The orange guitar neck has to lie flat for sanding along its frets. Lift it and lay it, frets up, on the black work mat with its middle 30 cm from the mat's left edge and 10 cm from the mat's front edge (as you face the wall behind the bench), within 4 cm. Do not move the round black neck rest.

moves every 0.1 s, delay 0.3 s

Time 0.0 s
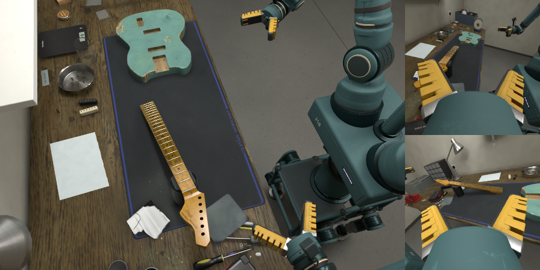C559 R544679459427512432434514574087e606598466 L543665297461517590591497540087e622605281

hold
R497501497501499500500
R493502492501497500500
R487504485502495500500
R482505479503493501500
R477507474505491501500
R472508468506488501500
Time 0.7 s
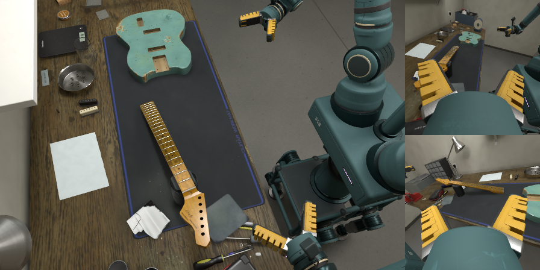C559 R541680456430513430431513571087e604598466 L543665297461517590591497540087e622605281

R468509463507485501500
R466510461508484502500
R466511461509484502500
R467511462509484502500
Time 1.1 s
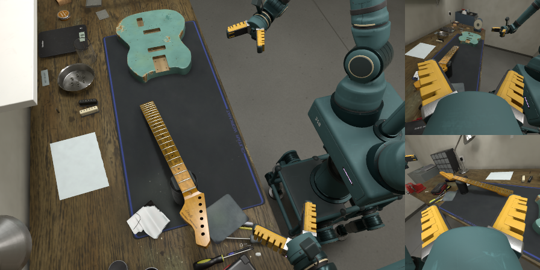C559 R530684443443518420419506559087e597601466 L543665297461517590591497540087e622605281

R468511463508484501500
R468511463508483501500
R468512463508483502500
R468512464508484502500
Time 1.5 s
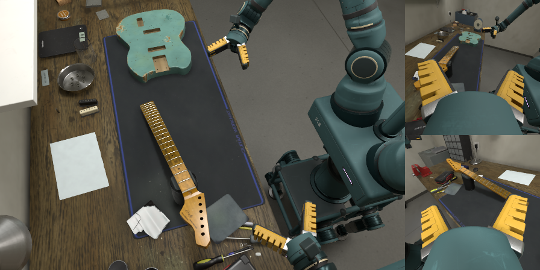C559 R516688426463527411408497538087e584607465 L543665297461517590591497540087e622605281

R468512463509484502500
R468513463509484502500
R467514463508484501500
R468515464508484501500
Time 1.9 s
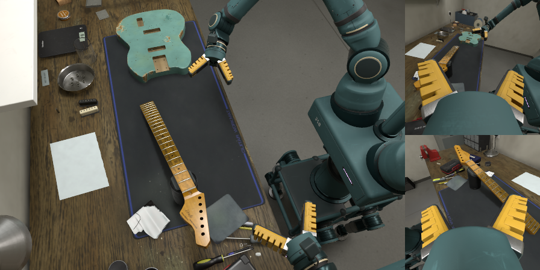C559 R502693411485538409401492513087e570615460 L543665297461517590591497540087e622605281

R467516462508483502500
R467517462508484502500
R468518463508485502500
R471519466507487502500
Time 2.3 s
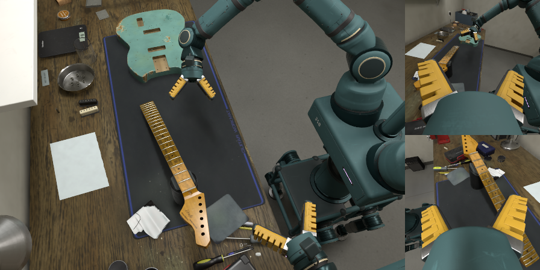C559 R489700395506548413401490487087e554627448 L543665297461517590591497540087e622605281

R475518471506489501500
R479517477505491501500
R485514484503495501500
R490511488
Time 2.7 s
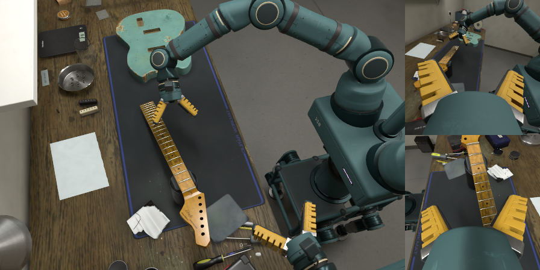C559 R476708380522557421406490466087e542645431 L543665297461517590591497540087e622605281

R494507493
R496504497
hold
R499501500
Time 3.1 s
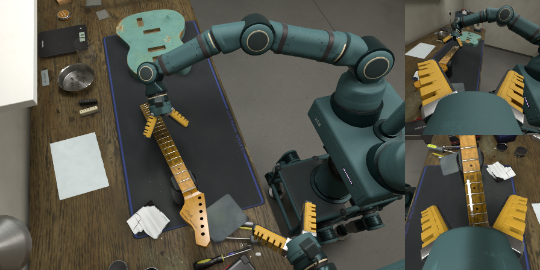C559 R472712375526560424408491462087e538656424 L543665297461517590591497540087e622605281

R500500500
hold
R500500500500500500483
R500504498
R501510494
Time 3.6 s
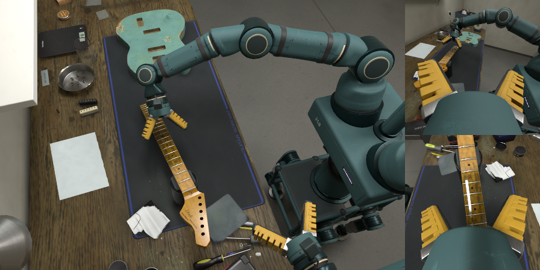C559 R471713375525559424408490462087e538657424 L543665297461517590591497540087e622605281

R502517491
R503520489
R503521489500499500500
R502518489
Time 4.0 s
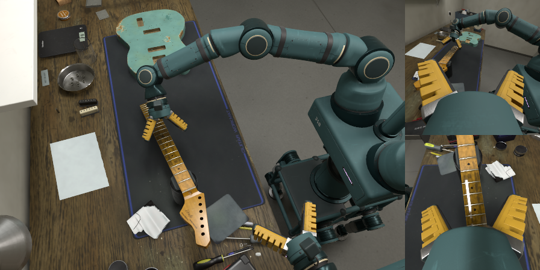C559 R471716373525559424408490462074e537659423 L543665297461517590591497540087e622605281

R501514492
R501510494
hold
R500502499
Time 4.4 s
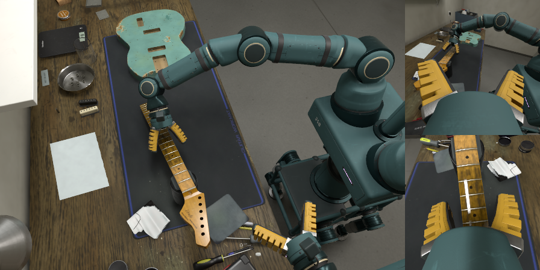C559 R472724369526559424408491461071e537664420 L543665297461517590591497540087e622605281

R500500500500500500460
R500501500500500500460
R500500500500500500460
hold
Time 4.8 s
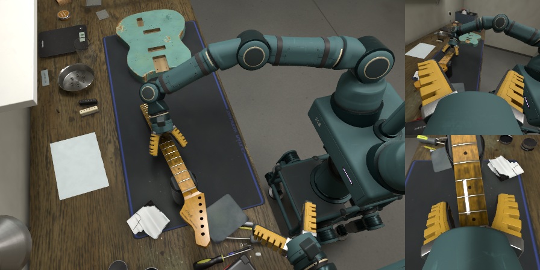C559 R473726368526559424408490461071e537665420 L543665297461517590591497540087e622605281

R500500500500500500470
hold
hold
R500497500
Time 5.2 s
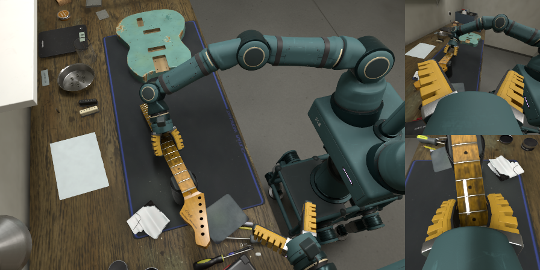C559 R473726368526559424408490461046e537665420 L543665297461517590591497540087e622605281

R500493500
R501485501
R502478502
R504475503
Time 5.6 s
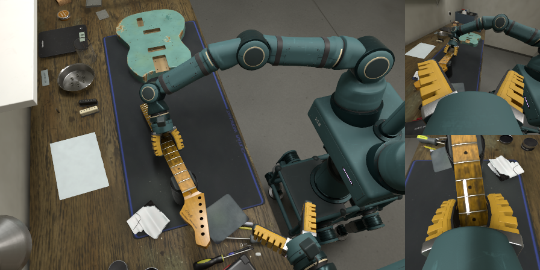C559 R473725368526559424408491461046e537664420 L543665297461517590591497540087e622605281

R505479504
R505486504
R504492503
R502496502
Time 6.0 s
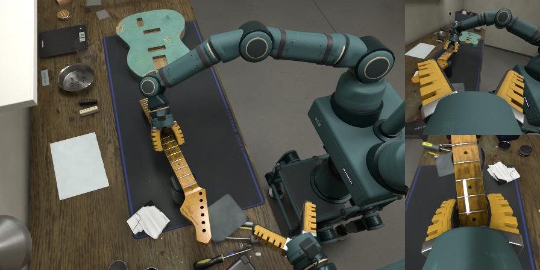C559 R474717369526559424408490461046e538656422 L543665297461517590591497540087e622605281

hold
hold
R500499500
hold
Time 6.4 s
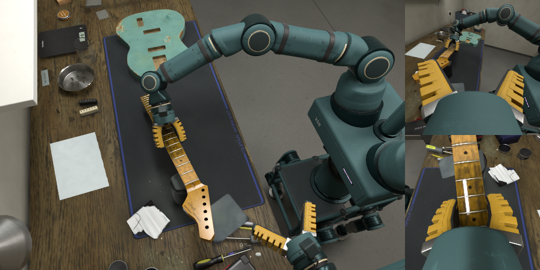C559 R475715369526559424408490461046e539653423 L543665297461517590591497540087e622605281

R503498503
R508496508
R514495514500501501500
R520495519502501501500
R525497525504500502500
R530500531506500503500
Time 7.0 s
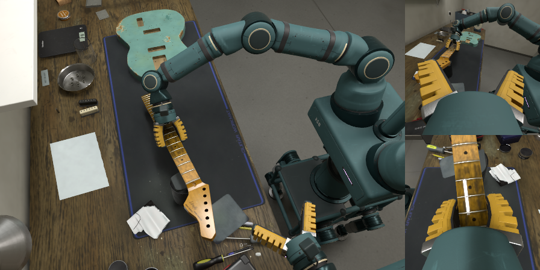C559 R477714371526559424408490461046e540648426 L543665297461517590591497540087e622605281

R534504535507501503500
R537509536508501503500
R536515535508501503500
R534522533508501503500
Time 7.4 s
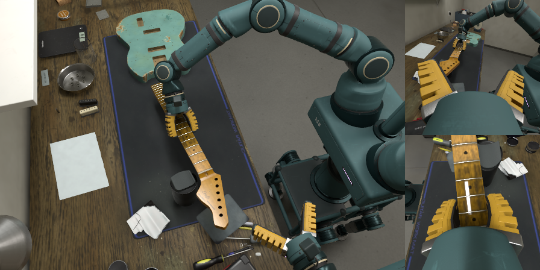C559 R488714382522565428408489462046e547634435 L543665297461517590591497540087e622605281

R530528530508501503500
R526532526507501503500
R520534519505500502500
R514533514503500501500
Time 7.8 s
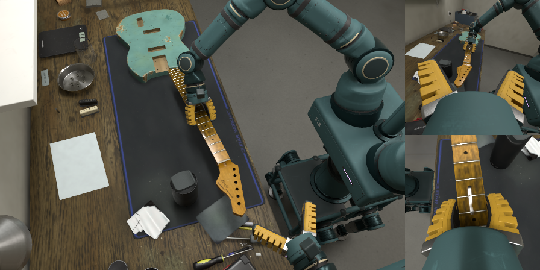C559 R503722397517574436408489463046e553626442 L543665297461517590591497540087e622605281

R508530509
R505524505
R503519503
R501514501
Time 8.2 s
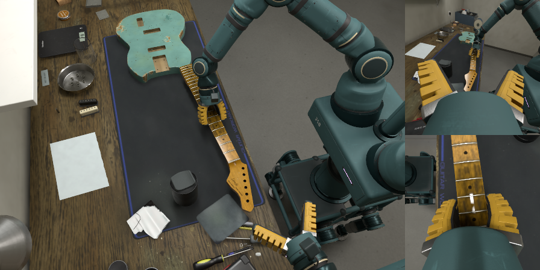C559 R511737404515579441408489463046e551631445 L543665297461517590591497540087e622605281

R500509500
R500505500
R500502501
hold
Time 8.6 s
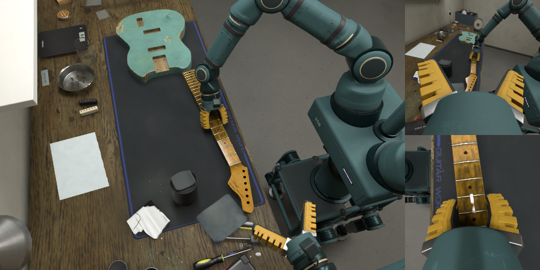C559 R512745405515579440408489463046e549636446 L543665297461517590591497540087e622605281

hold
R500502500500500500532
R500501500
hold
R500500500
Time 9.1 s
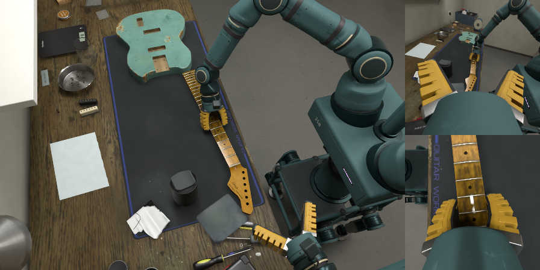C559 R511745405515579441408489463046e548636446 L543665297461517590591497540087e622605281

R500498500
R500497500
R500493500
R501487501500500500508
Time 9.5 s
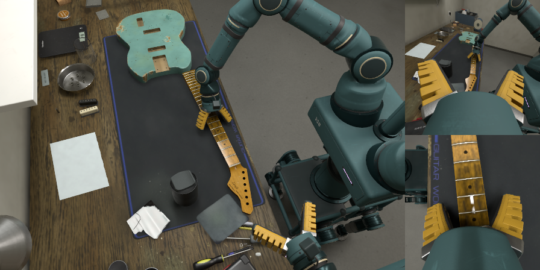C559 R511746405515579441408489463079e549636446 L543665297461517590591497540087e622605281

R502479504
R502472507
R503465513
R505461518
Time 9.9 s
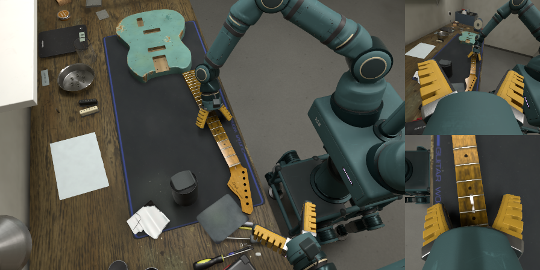C559 R512742405515579441408489463079e551632446 L543665297461517590591497540087e622605281

R506463521
R506468520
R505475518
R504481515
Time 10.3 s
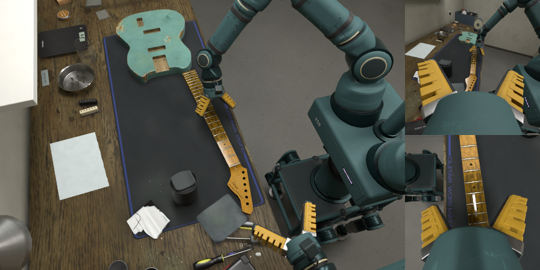C559 R513727412514579441408489463087e559620448 L543665297461517590591497540087e622605281

R503488510
R502493506
R501497503
hold
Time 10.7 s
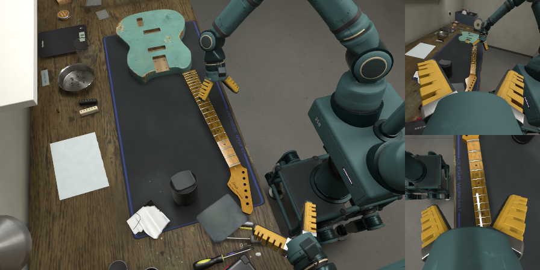C559 R515717419514579441408489463087e565615450 L543665297461517590591497540087e622605281

hold
hold
hold
hold
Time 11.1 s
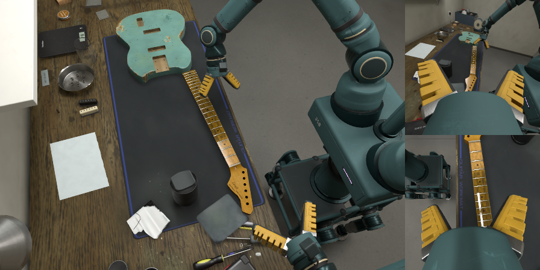C559 R516715420515579441408489463087e565614451 L543665297461517590591497540087e622605281

hold
hold
hold
hold
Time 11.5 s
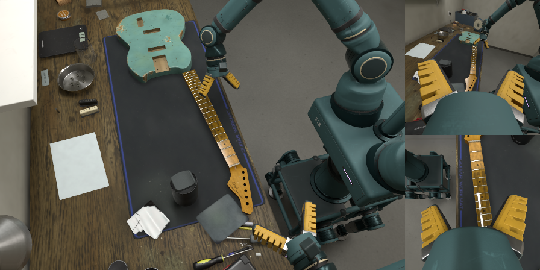C559 R516715420515579441408489463087e565614451 L543665297461517590591497540087e622605281

hold
hold
hold
hold
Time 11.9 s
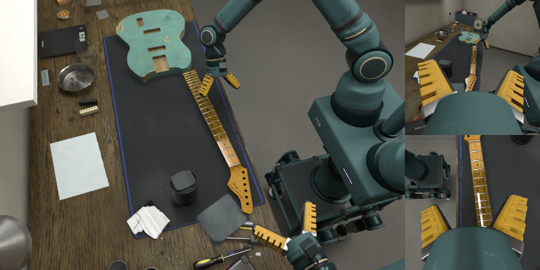C559 R516715420515579441408489463087e565614451 L543665297461517590591497540087e622605281

done
